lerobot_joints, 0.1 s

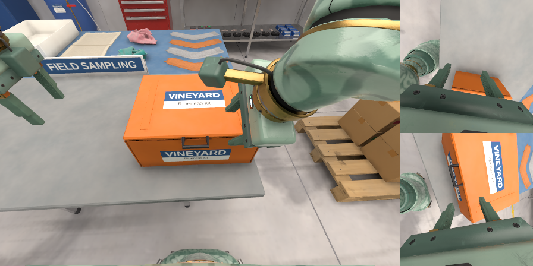R joints 118 35 -82 140 -125 102 -18, 365 -66 237, 42 22 -88, 90 4 44, 58. L joints 129 68 -100 115 -116 125 -84, 416 328 241, 1 -1 -100, 100 3 1, 70. Torso joints 289. Base. Head 0 52. Camera 161 0 468, 62 0 -78, 0 -100 0
{"right_j1.pos": 118.5, "right_j2.pos": 34.6, "right_j3.pos": -82.2, "right_j4.pos": 140.4, "right_j5.pos": -125.1, "right_j6.pos": 101.9, "right_j7.pos": -18.4, "right_grip.pos": 53, "left_j1.pos": 129.5, "left_j2.pos": 68.0, "left_j3.pos": -100.4, "left_j4.pos": 115.4, "left_j5.pos": -116.2, "left_j6.pos": 124.7, "left_j7.pos": -84.1, "left_grip.pos": 64, "t1.pos": 289.1, "forward.pos": 0.0, "left.pos": 0.0, "turn_left.pos": 0.0, "pan.pos": 0.0, "tilt.pos": 51.5}

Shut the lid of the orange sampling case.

{"right_j1.pos": 119.5, "right_j2.pos": 43.7, "right_j3.pos": -81.4, "right_j4.pos": 140.1, "right_j5.pos": -119.2, "right_j6.pos": 102.1, "right_j7.pos": -28.1, "right_grip.pos": 55, "left_j1.pos": 129.5, "left_j2.pos": 68.0, "left_j3.pos": -100.4, "left_j4.pos": 115.5, "left_j5.pos": -116.2, "left_j6.pos": 124.7, "left_j7.pos": -84.1, "left_grip.pos": 64, "t1.pos": 289.1, "forward.pos": 0.2, "left.pos": 0.0, "turn_left.pos": 0.0, "pan.pos": 0.0, "tilt.pos": 51.5}
